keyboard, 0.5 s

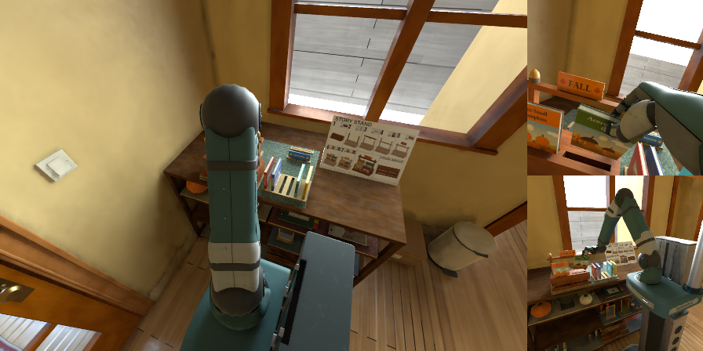R -82 576 713, -33 77 55, 44 -40 81, 2, tips 15 35 124, 17 59 126, 7 45 62. Base. Head -70 47. Camera 843, 0 73 68, 100 0 0

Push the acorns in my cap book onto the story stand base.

> s3 i2 x2
